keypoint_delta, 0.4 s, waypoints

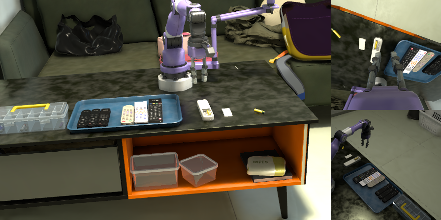R 83 506 1470, 0 100 1, -91 0 -40, 25. Camera 675, -2 39 92, 100 6 0

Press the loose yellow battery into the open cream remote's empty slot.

R631565510492501505509501495
